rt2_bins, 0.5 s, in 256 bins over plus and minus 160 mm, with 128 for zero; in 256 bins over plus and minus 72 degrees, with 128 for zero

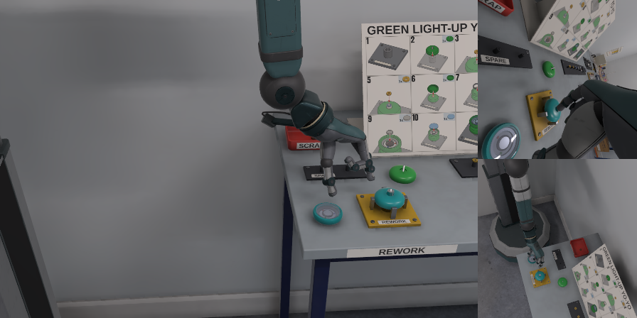R 594 -71 80, 14 -36 -92, 94 34 1, 50, tips 15 2 124, 15 92 125, 6 44 75. Camera 263 -808 627, 14 83 -53, 98 -17 -2

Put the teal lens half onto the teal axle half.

0 99 130 104 124 128 132 119 128 128 128 128 128 128 128 128 128
